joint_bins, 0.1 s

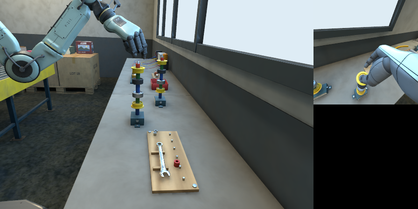R joints -17 24 117 -25 -101 63, 679 119 307, 36 30 -88, 64 -76 0, 17, tips 20 30 149, 20 82 150, 8 51 88, -13 48 79. Torso joints 678. Camera 621 -691 394, 16 92 -35, 99 -16 5

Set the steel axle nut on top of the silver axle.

128 128 128 128 128 128 72 128 120 129 128 137 129 128 128 128 128 128 128 128
